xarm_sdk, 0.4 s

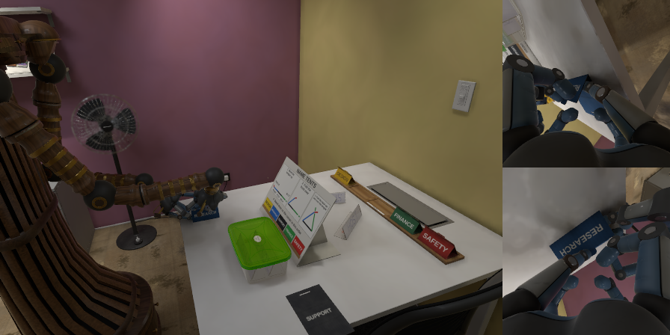R 637 12 63, -16 56 -81, -22 78 59, 14, tips 0 1 179, 34 0 132, 0 34 132, -34 0 132. L 573 17 17, 69 -24 -68, -72 -27 -63, 16, tips 0 1 179, 35 0 132, 0 -35 132, -34 0 132. Base. Camera 598 -1208 814, 20 88 -42, 97 -24 -5
right.set_servo_cartesian([636.7, 11.7, 62.9, 144.0, -0.1, -164.0])
right.set_gripper_position(61)
right.move_thumb(0.0, 0.5, 178.6)
right.move_index(34.4, 0.1, 131.7)
right.move_middle(0.2, 34.2, 131.9)
right.move_ring(-34.0, 0.0, 131.7)
left.set_servo_cartesian([573.0, 17.0, 17.0, -137.0, -21.5, -88.1])
left.set_gripper_position(68)
left.move_thumb(0.0, 0.8, 178.9)
left.move_index(34.5, -0.4, 132.3)
left.move_middle(0.0, -34.5, 132.2)
left.move_ring(-34.2, -0.2, 132.1)
base.move(0.0, 0.0, 0.0)

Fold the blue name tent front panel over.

right.set_servo_cartesian([636.8, 34.3, 65.5, 143.9, 0.1, -164.1])
right.set_gripper_position(59)
right.move_thumb(0.0, 1.1, 178.3)
right.move_index(34.7, 0.0, 131.5)
right.move_middle(0.2, 34.3, 131.9)
right.move_ring(-34.1, 0.0, 131.7)
left.set_servo_cartesian([571.9, 16.5, 14.4, -137.3, -21.5, -88.0])
left.set_gripper_position(96)
left.move_thumb(0.0, 7.8, 182.9)
left.move_index(34.4, -0.5, 132.8)
left.move_middle(0.0, -34.6, 132.1)
left.move_ring(-33.9, -0.4, 132.7)
base.move(0.0, 0.1, 0.0)
